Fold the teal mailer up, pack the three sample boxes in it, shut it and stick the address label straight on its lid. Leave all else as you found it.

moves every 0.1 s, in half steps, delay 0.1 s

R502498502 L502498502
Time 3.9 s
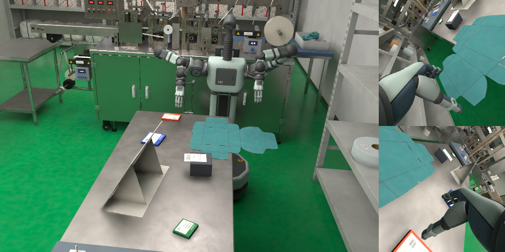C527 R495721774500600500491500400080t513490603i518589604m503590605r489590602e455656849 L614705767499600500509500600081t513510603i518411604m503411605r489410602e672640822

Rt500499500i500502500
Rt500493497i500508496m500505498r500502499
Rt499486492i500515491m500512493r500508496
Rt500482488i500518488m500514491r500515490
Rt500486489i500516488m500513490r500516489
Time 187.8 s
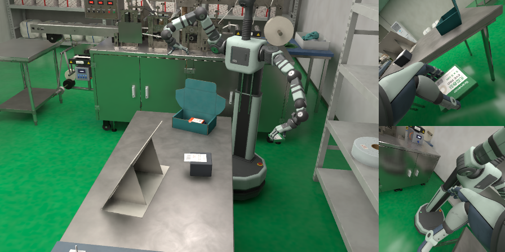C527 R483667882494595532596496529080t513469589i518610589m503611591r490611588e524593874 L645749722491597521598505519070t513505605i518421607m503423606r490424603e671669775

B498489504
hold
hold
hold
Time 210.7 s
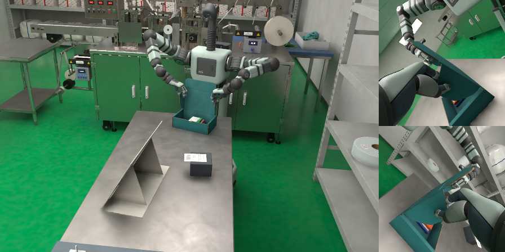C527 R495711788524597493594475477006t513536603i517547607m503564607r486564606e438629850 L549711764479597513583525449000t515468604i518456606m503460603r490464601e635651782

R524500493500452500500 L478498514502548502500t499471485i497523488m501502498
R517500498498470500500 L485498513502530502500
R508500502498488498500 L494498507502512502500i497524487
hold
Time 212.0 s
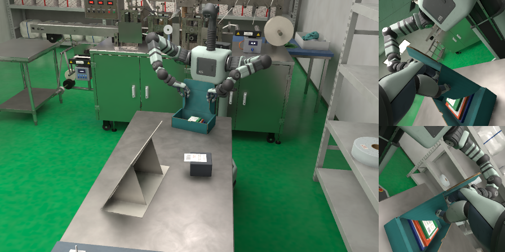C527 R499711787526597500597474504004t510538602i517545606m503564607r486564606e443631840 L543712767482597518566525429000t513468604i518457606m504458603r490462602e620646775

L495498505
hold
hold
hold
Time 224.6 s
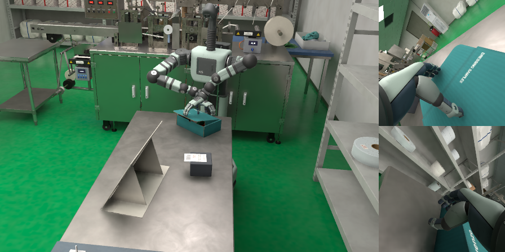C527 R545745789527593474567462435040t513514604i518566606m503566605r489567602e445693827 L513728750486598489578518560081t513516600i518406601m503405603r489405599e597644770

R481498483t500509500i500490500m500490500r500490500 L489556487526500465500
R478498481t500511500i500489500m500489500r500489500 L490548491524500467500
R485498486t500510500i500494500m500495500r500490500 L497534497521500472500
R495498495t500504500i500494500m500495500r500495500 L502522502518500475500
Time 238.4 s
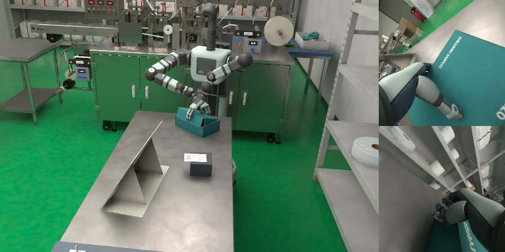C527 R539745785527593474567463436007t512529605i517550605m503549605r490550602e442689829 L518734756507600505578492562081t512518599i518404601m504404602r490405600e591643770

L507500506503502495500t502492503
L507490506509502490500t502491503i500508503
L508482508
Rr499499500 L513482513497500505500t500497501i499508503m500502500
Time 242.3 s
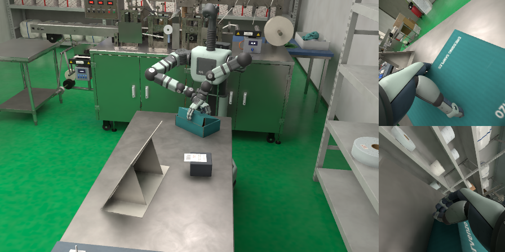C527 R539745785527593474567463436007t512529605i517550605m503549605r490550602e442689829 L518734757509599507577488563081t513516600i518408602m503406602r490405600e589642770

Rr500499500 L464474471494500509500i500500501
L463474465491500510500t500499501i499498499
R502498502r501500500 L466480468494500509500i499497499
L475494476494500507500
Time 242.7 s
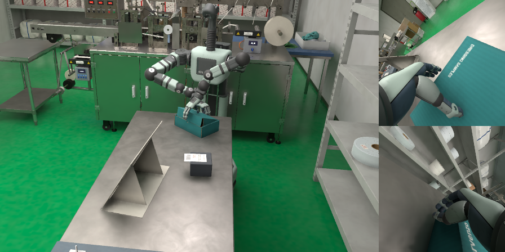C527 R539745784527593474567463436007t512529605i517550605m503549605r489550602e441689829 L511730751505600504578494563081t512516600i518408603m503406602r490405600e586642770

L482506481495500505500
L488514489494500507500
L493518494494500507500t501497501
L498520498494500509500
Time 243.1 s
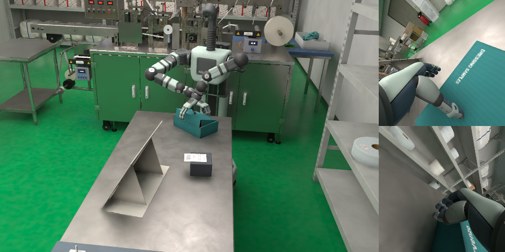C527 R539745785527593474567463436007t512529605i517550605m503549605r490550602e441689829 L507730747500600500578500563081t512518600i517406602m503406602r490405600e584644770

L498520500494500509500t501496501
L500520500494500509500
L500518500494500507500t500496501
L500516500
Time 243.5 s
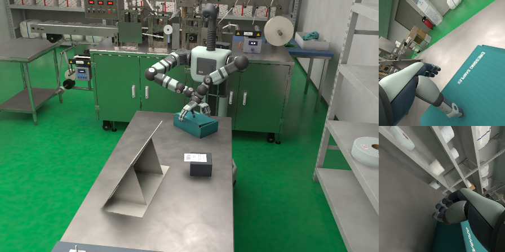C527 R539745784527593474567463436007t512529605i517550605m503549605r490550602e441689829 L506735746495600496578506563081t513516600i517406602m503406602r490405600e585647768

L498512502
hold
hold
hold
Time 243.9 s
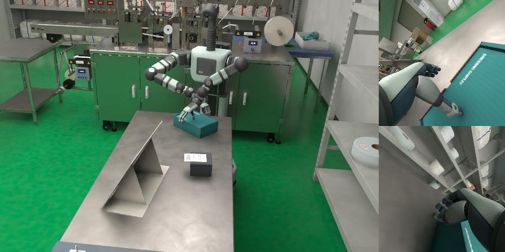C527 R539745784527593474567463436007t512529605i517550605m503549605r490550602e441689829 L506737746494600495578508563081t513515601i517406602m503406602r490405600e585649768

R502498502 L500498502t500499500
R506494508 L500484502
R511488515 L500468502
R514484518500498500500e502500498 L502458502t500501500e511482505
R514486518 L503460503t500502500
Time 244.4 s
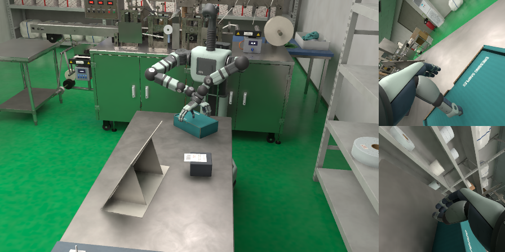C527 R540744786527593474567463436007t512529605i517550605m503549605r490550602e442689828 L506733745494600495578508563081t513514601i517406602m503406602r490405600e586647768

R509492512 L502474502
hold
L500498502
hold
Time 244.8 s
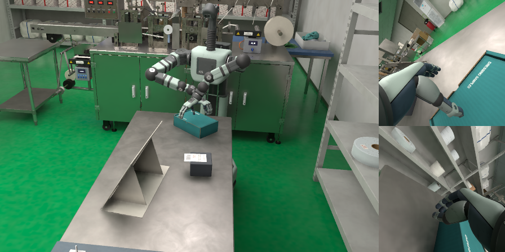C527 R542742788527593474567463436007t512529605i517550605m503549605r490550602e442689828 L506729746493600495578509563081t513516601i517406602m503406602r490405600e587645769

hold
Lt500499500i501501500r500501500
Lt500498501i501502501m501501501r499517502
Lt500496502i502504502m501503502r500548490
Lt500495502i502504502m502504502r501555469
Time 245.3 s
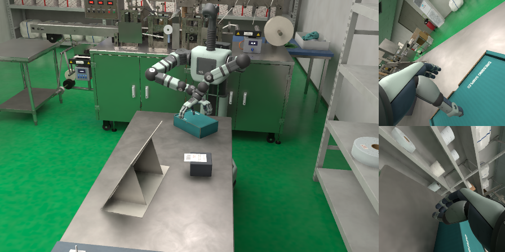C527 R542742788527593474567463436007t512529605i517550605m503549605r490550602e442689828 L506729746493600495578509563081t513515601i518407602m504406603r489417601e587644769

Lt500496502m501504502r502538456
Lt500498501m501502501r502514467
hold
Lr500500495
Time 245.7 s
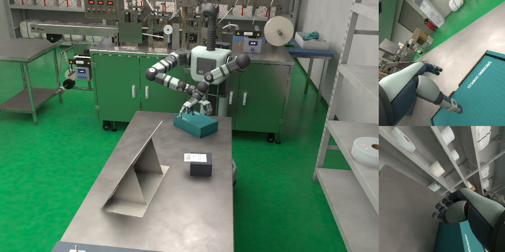C527 R542742788527593474567463436007t512529605i517550605m503549605r490550602e442689828 L506729746493600495578509563081t513510603i520411604m505410605r492466558e587644769

Lr500500498
hold
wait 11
B497504497
B490512491
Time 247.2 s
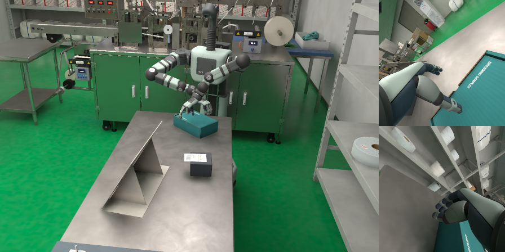C527 R542742788527593474567463436007t512529605i517550605m503549605r490550602e442689828 L506729746493600495578508563081t513510603i520411604m505410605r492466555e587644769

B480522483
B472531475
B466539469
B462545465
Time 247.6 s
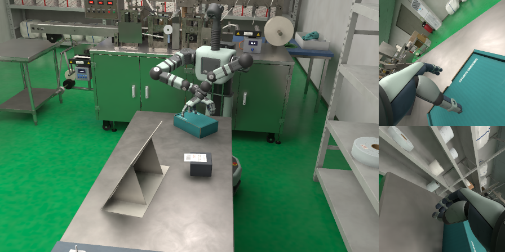C527 R549742793526593473564463432007t512529605i517550605m503549605r490550602e451689836 L511729753493600495581508558081t513510603i520411604m505410605r492466555e593644771

B459549463
B458550462
B459548463
B462544465
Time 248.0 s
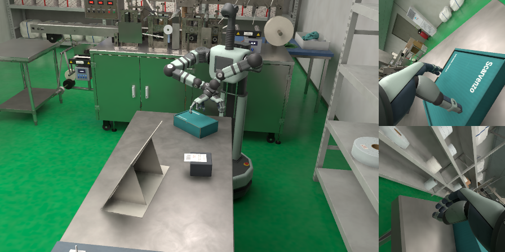C527 R567742801522593470556463426007t512529605i517550605m503549605r490550602e472689855 L524729765493600496587509549081t513510603i520411604m505410605r492466555e607644774

B467539469
B473531475
B480522482
B489512490
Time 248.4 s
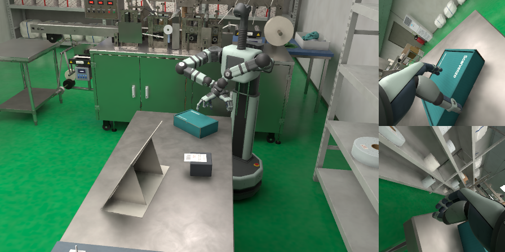C527 R580742806519593468549463421007t512529605i517550605m503549605r490550602e492689868 L535729773492600496591509541081t513510603i520411604m505410605r492466555e618645776

B497506496
B500508496
B500517490
B500528483
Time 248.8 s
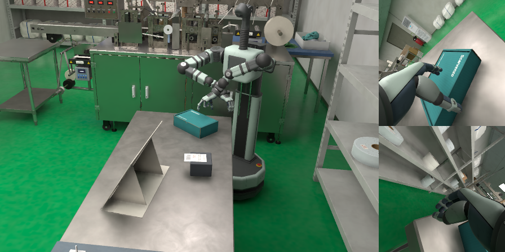C527 R581742805520593468548462420007t512529605i517550605m503549605r490550602e496689871 L535729774493600496592508539081t513510603i520411604m505410605r492466555e620645776

B500538478
B500546474
B501553469
B501558466
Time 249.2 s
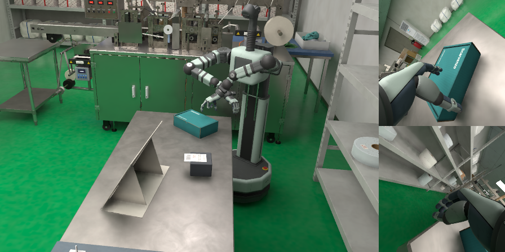C527 R590742797517593467542463417007t512529605i517550605m503549605r490550602e507689868 L542729769492600497594509533081t513510603i520411604m505410605r492466555e626644766

B502563463
B502566461
B502569459
B501569460
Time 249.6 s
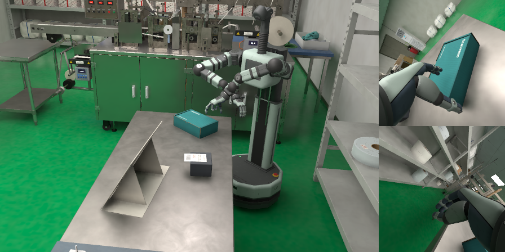C527 R600742783513593465533463413007t512529605i517550605m503549605r490550602e525689863 L549729760492600498597508522081t513510603i520411604m505410605r492466555e632645748

B501566462
B502564463
B502558465
B501552469
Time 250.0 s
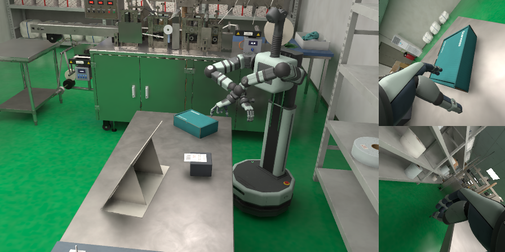C527 R610742766509593464523463410007t512529605i517550605m503549605r490550602e545689854 L557729749491600499599509511081t513510603i520411604m505410605r492466555e638645728

B500546473
B500537478
B500528483
B500518489
